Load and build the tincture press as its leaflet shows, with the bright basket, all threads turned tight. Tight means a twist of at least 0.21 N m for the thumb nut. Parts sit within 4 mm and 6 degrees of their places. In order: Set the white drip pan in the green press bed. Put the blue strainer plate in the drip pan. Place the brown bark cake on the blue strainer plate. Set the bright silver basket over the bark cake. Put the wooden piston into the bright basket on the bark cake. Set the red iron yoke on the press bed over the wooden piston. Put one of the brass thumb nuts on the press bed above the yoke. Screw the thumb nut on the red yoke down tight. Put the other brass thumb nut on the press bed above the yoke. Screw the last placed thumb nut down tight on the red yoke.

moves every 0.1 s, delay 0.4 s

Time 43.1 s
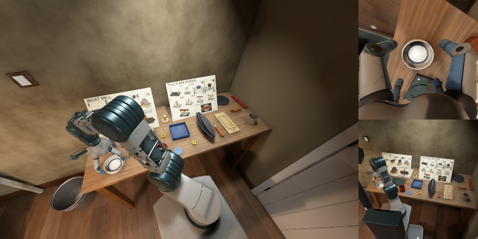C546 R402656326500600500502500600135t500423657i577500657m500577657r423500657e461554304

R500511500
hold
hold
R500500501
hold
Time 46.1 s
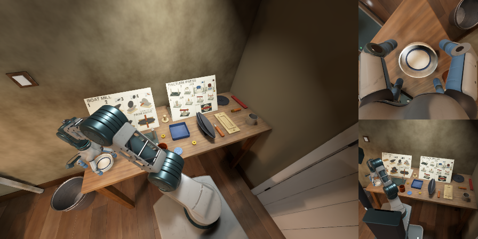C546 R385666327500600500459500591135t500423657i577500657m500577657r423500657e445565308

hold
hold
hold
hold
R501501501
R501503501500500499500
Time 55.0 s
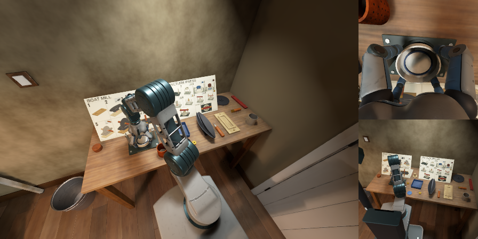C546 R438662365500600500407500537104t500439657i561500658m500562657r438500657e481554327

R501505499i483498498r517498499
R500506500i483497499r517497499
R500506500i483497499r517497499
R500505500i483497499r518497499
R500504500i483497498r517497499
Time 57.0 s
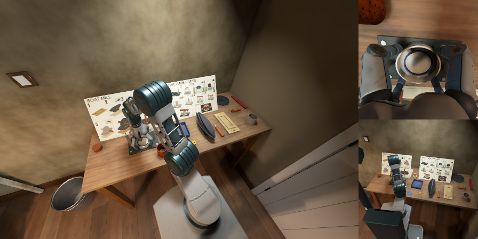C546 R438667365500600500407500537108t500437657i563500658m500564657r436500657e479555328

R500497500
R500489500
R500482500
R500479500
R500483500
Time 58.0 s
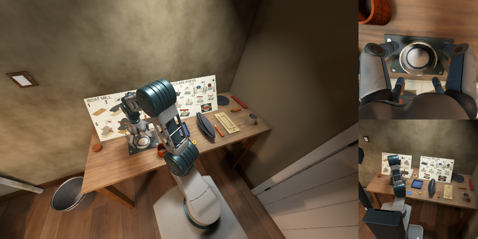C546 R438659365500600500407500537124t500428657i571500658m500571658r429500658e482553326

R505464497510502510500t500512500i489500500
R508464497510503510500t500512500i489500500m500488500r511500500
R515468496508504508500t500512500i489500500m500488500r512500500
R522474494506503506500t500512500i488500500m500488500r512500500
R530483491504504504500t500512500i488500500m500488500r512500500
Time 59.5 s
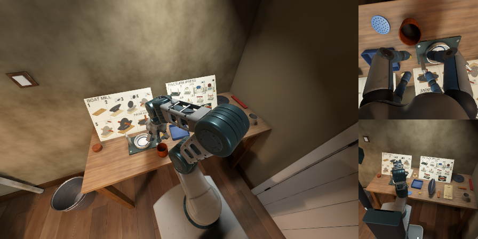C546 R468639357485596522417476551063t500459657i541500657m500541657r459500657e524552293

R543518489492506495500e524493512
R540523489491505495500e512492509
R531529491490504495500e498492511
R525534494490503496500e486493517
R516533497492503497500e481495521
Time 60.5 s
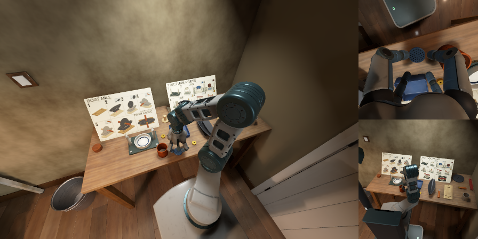C546 R497660349500600502425499566065t500458657i542500658m500542657r458500658e540548310

hold
R500501500
R500504499
R500505499
R500505499
R501506500
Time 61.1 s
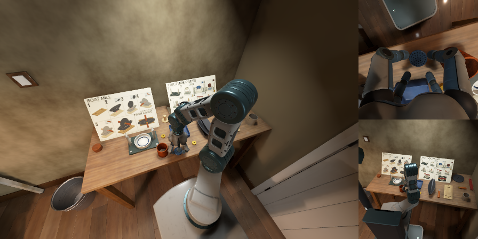C546 R498664348500600500425500566065t500458657i542500658m500542657r458500658e536548314

R501506500
R500506499
R500505499
R500505499
R501506500e500503505
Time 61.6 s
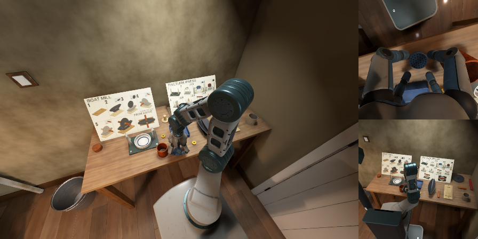C546 R498666348500600500425500566065t500458657i542500658m500542657r458500658e535548315

R500506500
R500505500
R499505500
R500506500
R500506500
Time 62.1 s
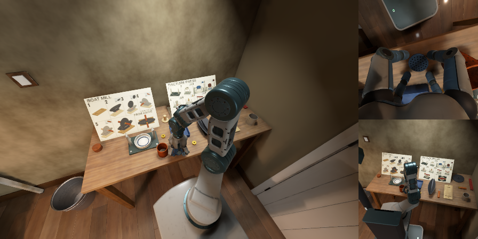C546 R498670348500600500425500566065t500458657i542500658m500542657r458500658e533548317

R500506500
R500506500
R500500500m500501500
hold
hold
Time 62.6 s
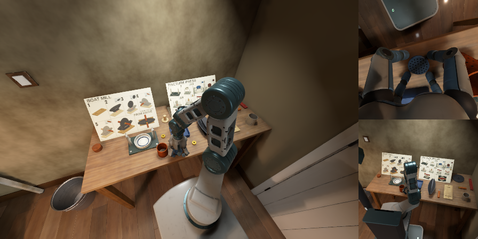C546 R498672348500600500425500566065t500458657i542500657m500542657r458500658e531549320

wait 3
Ri501500500
R500501500
hold
hold
Rt500505500i496500500m500495500r505500500
hold
Rt500505500i495500500r506500500
Rt500505500i495500500m500495500r506500500
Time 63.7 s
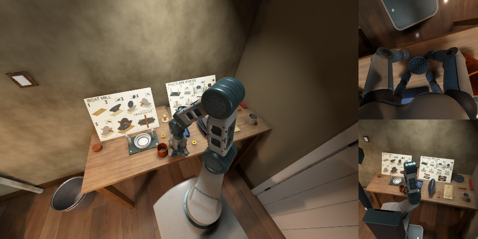C546 R498672348500600500425500566066t500457657i542500657m500543657r458500658e531549320

Rt500505500m500495500r506500500
Rt500505500i496500500m500495500r506500500
Rt500499500i496500500m500501500r501500499
Rt500499500i496500500
Rt500502499i499500500m500497499r504500499
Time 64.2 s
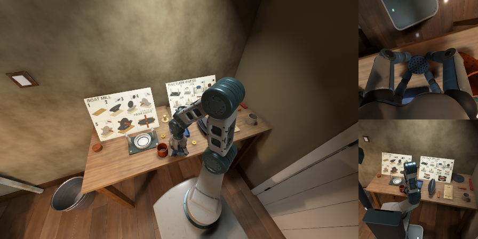C546 R498672348500600500425500566053t500465657i537500657m500537657r463500658e531549320

R500501500t500506499i495500498m500492498r509500498
Rt500509497i490500496m500487496r514500496
Rt500509497i487500495m500486495r515500495
R500499500i488500496m500486496
R500495500
R500488500
R500482500500499500500e517499489
R497473500500498500500e522500486
R495462498499497500500
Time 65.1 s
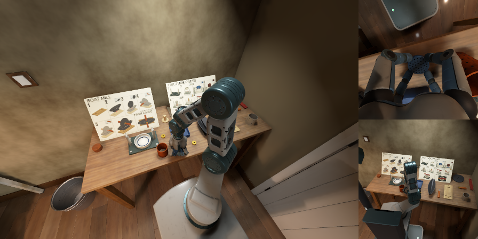C546 R498672348500600500425500566049t500467657i533500657m500535657r465500657e531549319

R487458496500496500500
R479462495500495500500
R471471492499495500500
R463479490499495500500
R455487490500493500500
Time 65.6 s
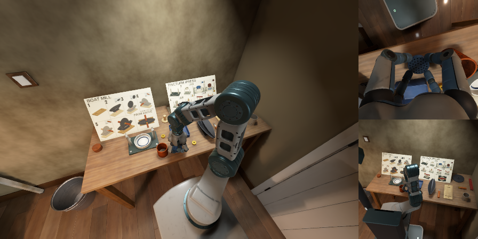C546 R497660348500600500423500564049t500467657i533500657m500535658r465500657e540548313

R450492492500492500500
R449495497500491500500
R450495505500491500500
R452495515500491500500
R455496525500492501500
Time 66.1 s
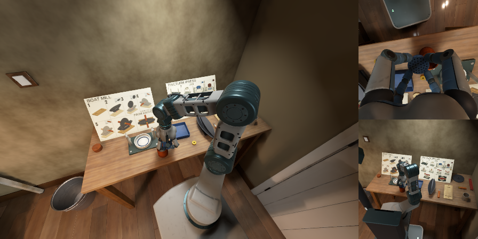C546 R481645343500600500417500556049t500467657i533500657m500535658r465500657e537548313

R460498531500492501500
R466501532501493501500
R471507530501495501500
R476515526501496500500e473516517
R482525521501496500500
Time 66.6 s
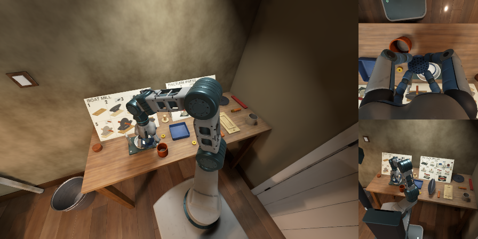C546 R455643348501600500409501541049t500467657i533500657m500535658r465500657e516551321

R488534514501496501500m501486495
R492536509500497501500
R497531504
R500520501m501486495
R501509500m501486495
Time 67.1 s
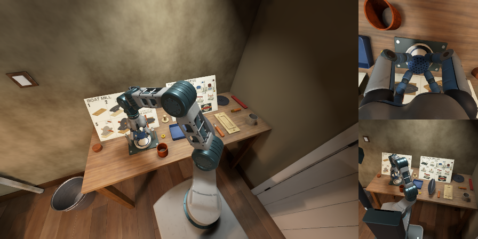C546 R440649362501600500405501532049t500467657i533500657m500535658r465500657e499558331

Rm501486495
Rm501486495
Rm501486495
R501501500501499500500m502486495
R501503500m502486495
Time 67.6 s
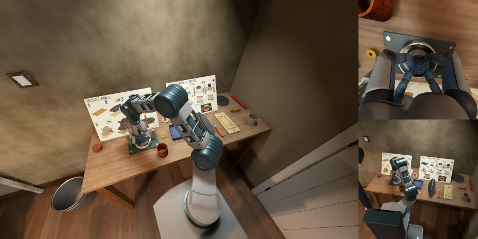C546 R437662365500600500404501529049t500467657i533500657m500535657r465500657e493563335

R501504500i489501497m502486495
R501505500500500501500m502486495
R500506500m502486495
R500506500m502486495
R500506500m502486495
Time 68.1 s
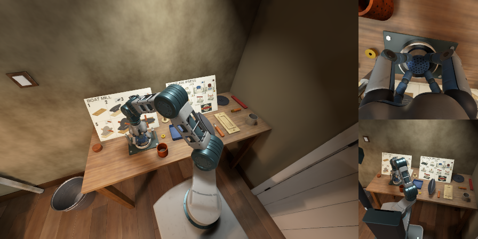C546 R438663365500600501404500529049t500467657i533500657m500535657r465500657e493563334

R500505500m502486495
R500505500m502486495
R500505500m502486495
R500500500m502487495
Rm502487495
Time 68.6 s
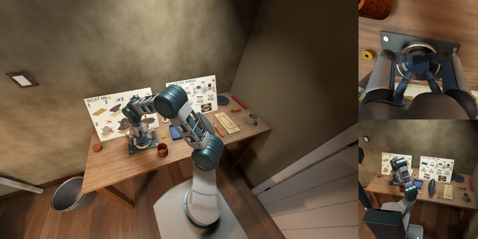C546 R438666365500600500404499529049t500467657i533500657m500535657r465500657e493564335

Rm502486496
Rm502486496
Rm502486496
Rm502486495
Rt500506498i491500497m502490497r510500497
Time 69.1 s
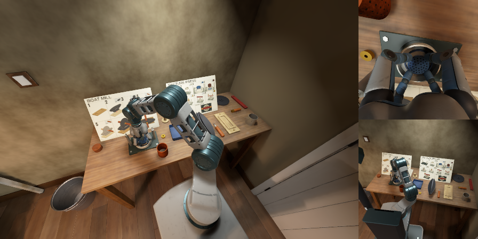C546 R438667365499600501404499529049t500467657i533500657m500535657r465500657e492564335

Rt500502499i497500499m501496499r504500499
Rt500499500i501500500m500501500r499500500
Rt500497500i503500500m500503500r497500500
Rt500496500i504500500m500504500r496500500
hold
R500500499m500501500r499500500
Ri502500500
Ri502500500
hold
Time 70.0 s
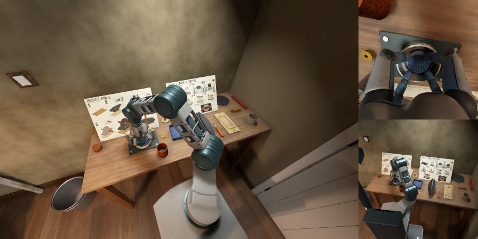C546 R438667365499600501404499529055t500465657i535500657m500538658r462500657e492564335

hold
R500492500t500493500i507500500m500506500r493500500
R500483500501500500500t500492500
R500470500505498504500
R500460499508496508500
R502452498511495510500
R501449499512494510500
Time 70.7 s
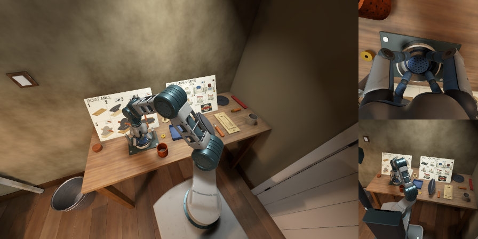C546 R438666365499600501404499529061t500461657i540500657m500540658r460500657e493564335

R498450499511492508500
R495454500509492505500
R487464501507493503500
R479475502505493502500
R472487504503493501500
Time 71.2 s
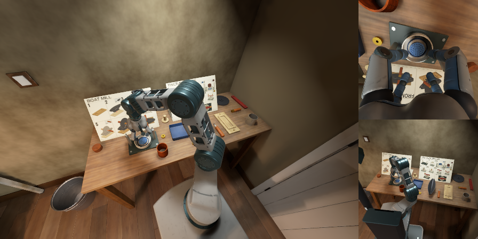C546 R438644365485598515404482520072t500455657i545500657m500545658r455500657e507554325

R467496505503492501500
R461507505503491500500
R456514504503489500500
R453518503503488500500
R452520500503487500500
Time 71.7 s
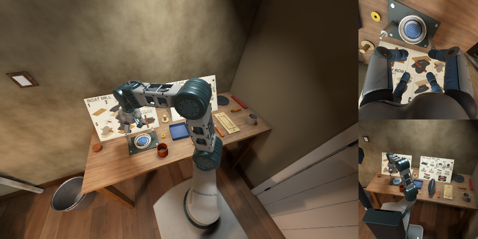C546 R429627366476594524403475504072t500455657i545500657m500545658r455500657e509552322

R451521496503487500500e460520506
R451521492502488500500e460523505
R453521488501489499500
R454521485499489498500
R454521481497490496500
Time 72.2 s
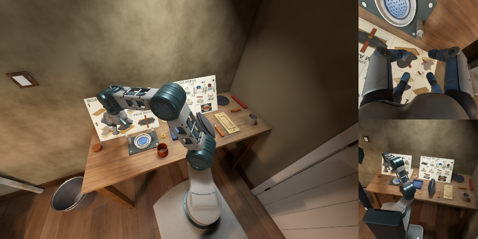C546 R406634368472593523405476483072t500454657i545500657m500545658r455500657e489558326

R456522481496492495500
R459524481496493495500
R464526483496494495500
R475524488497496496500
R486520493498497498500
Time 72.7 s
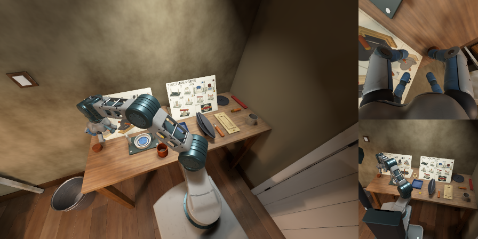C546 R381645361472595516409480464072t500454657i545500657m500545658r455500657e466571328

R495511498
R499503500
hold
hold
R501509500
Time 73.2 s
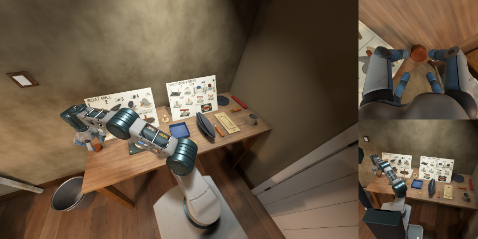C546 R365658353480598508411485456072t500455657i545500657m500545658r455500657e447584326

R501519500
R501522500
R500520500
R501516500
R500512500
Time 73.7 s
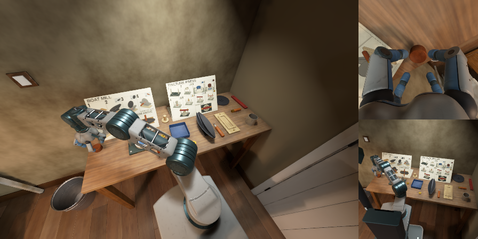C546 R365660353479597507412484456072t500455657i545500657m500545658r455500657e446585327

R500505500
hold
hold
Rt500504500i495500500m500494500r505500500
hold
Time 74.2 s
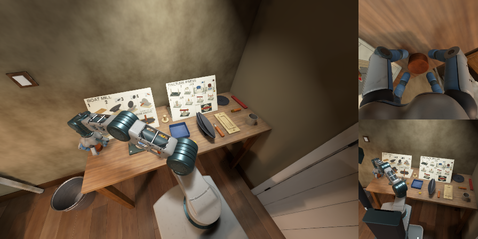C546 R365670353479598507412484456072t500455657i545500657m500545658r455500657e445588327

Rt500504500r505500500
Rt500504500i496500500m500494500r505500500
Rt500504500i496500500m500495500r505500500
Rt500504500i496500500m500495500r505500500
Rt500504500i496500500m500494500r505500500
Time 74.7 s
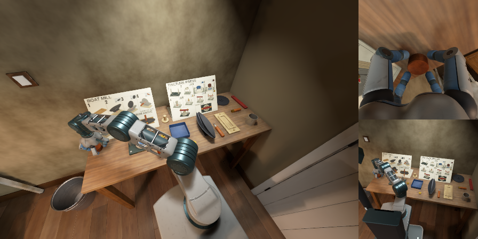C546 R365670353479597507412484456064t500458657i542500657m500541658r459500657e445589327

Rt500504500i496500500m500494500r505500500
Rt500499501i496500501m500499500r501500500
Rt500501500i498500500m500496499r503500499
Rt500505498i494500497m500491496r508500497
Rt500508497i489500496m500486495r513500496
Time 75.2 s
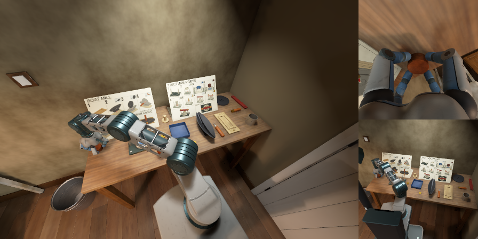C546 R365670353479597507412484456052t500464657i536500657m500534658r465500658e445589327

R500496500t500508497i488500496m500486495r513500495
R500489500
R504480502500502501500r512500496
R512472506500504500500
R523467511500506499500e521482504
R532467515499508499500e529478507
R540470518499509499500
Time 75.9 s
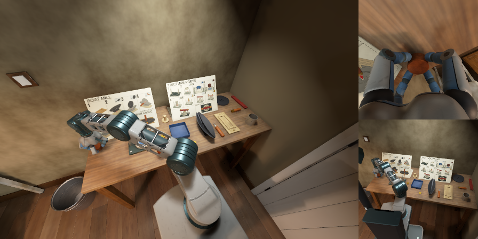C546 R365667353479597507412484456049t500465657i535500657m500533658r466500657e446588327

R543472520499510499500
R544474518499512499500
R545474516499514499500
R546474512499515499500
R546474509499516499500
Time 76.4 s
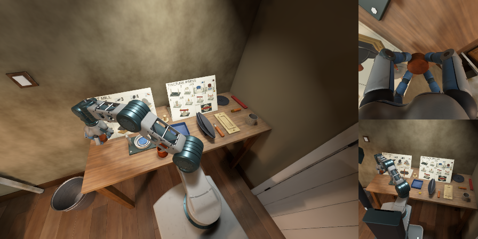C546 R380651360480598510406484468049t500465657i535500657m500533658r466500657e458577329

R546475506499517499500
R547475502500517498500
R548476498500516498500
R547478495500516499500
R543485494500514499500
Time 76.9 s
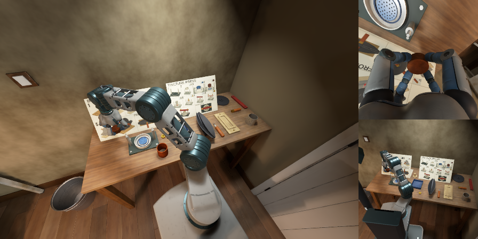C546 R405637367484598513401484495049t500465657i535500657m500533658r466500657e478563330

R538495494500511499500
R530507495500509499500
R523517497500508500500
R514530498500508500500
R508541499500508500500e496508505
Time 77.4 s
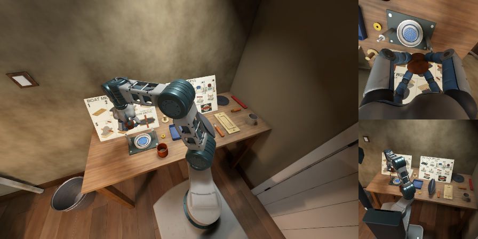C546 R429627366489598517404485522049t500465657i535500657m500533658r466500657e498553324

R503549499500508500500
R501550500500508500500
R499544500500506500500
R499533500500504500500
R501519500
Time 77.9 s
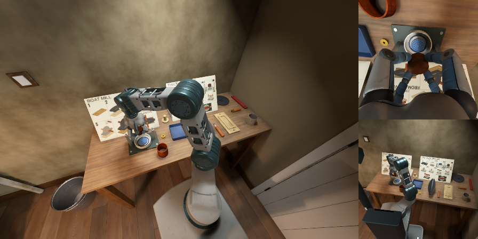C546 R438642364492598519408485537049t500465657i535500657m500533658r466500657e505553323

R501508499
hold
hold
hold
R500500501
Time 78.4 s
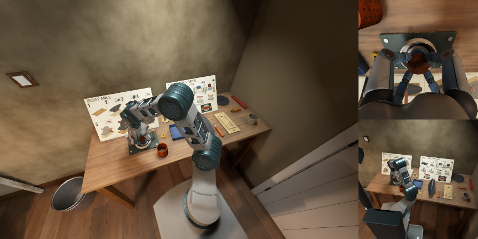C546 R438659364494598520412485544049t500465657i535500657m500533658r466500657e498557326

R499503502
R499505502
R498505502
R499504501
R500505501
R500506500
R500506500
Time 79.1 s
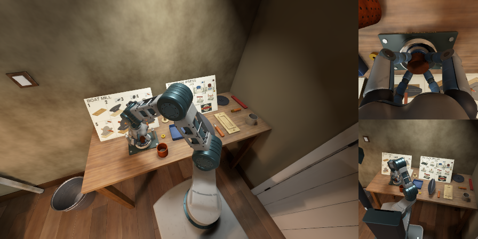C546 R438661365494598520411485544049t500465657i535500657m500533658r466500657e497558327

R500505500
R500500500
hold
R500500500
hold
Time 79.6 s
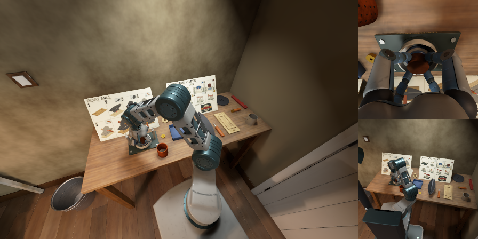C546 R437663365494598520412485544049t500465657i535500657m500533657r466500657e495559327

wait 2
Rt500505499i491500497m500490497r509500498
Rt500502499i497500499m500497499r503500499
Rt500499500i501500500m500501500r499500500
Rt500497500i503500500m500503500r497500500
Rt500495500i505500500m500504500r496500500
Ri504500500
Rt500499500i503500500m500506500r496500500
Rt500500501
Ri501500500
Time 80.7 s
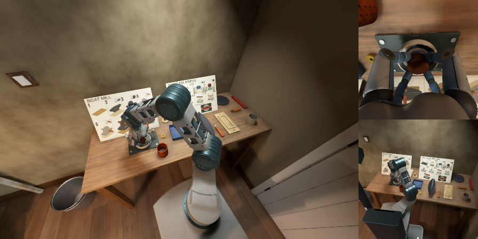C546 R437663365494598520411485544053t500463657i536500657m500535658r464500658e495559327

Rt500499500
Ri501500500r499500500
hold
hold
R500492500t500494500i506500500m500506500r494500500
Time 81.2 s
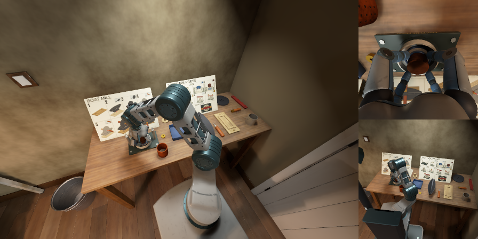C546 R437663365494598520411485544064t500459657i541500657m500542658r459500658e495559327

R500482500t500488500i512500500m500512500r488500500
R501469500500501501500
R502461500500502502500
R507459501501502503500
R513462503501502503500
R523468505501503503500
R531474507501503503500
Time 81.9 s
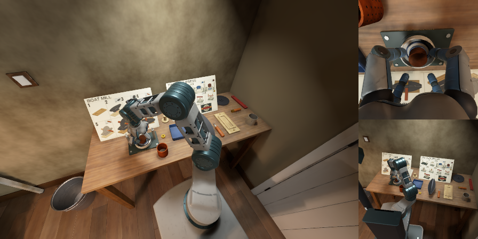C546 R438654365493598520412484545085t500448657i551500657m500552658r449500658e499557326

R537482509502503502500
R541489510502504501500
R547496511501505501500
R552499511501505501500
R554501512502505500500
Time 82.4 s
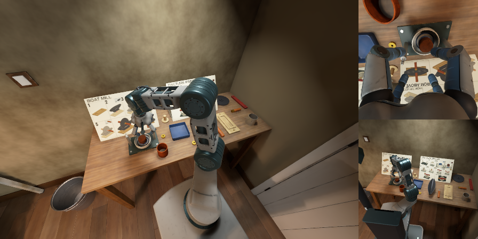C546 R449636368488597523415478548088t500447657i553500657m500553658r447500658e514551321

R552502512502506500500
R552503512501507499500
R553503512501507499500
R553502512501507498500
R553502512501507498500
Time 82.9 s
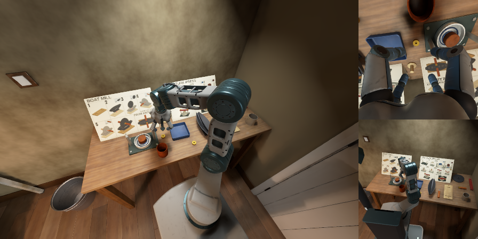C546 R475635374488596527420475555088t500447657i553500657m500553658r447500658e534548315

R553502512501508498500
R553502512500509498500
R553502512500509498500
R552502512501509498500
R553502512501509498500e511500498
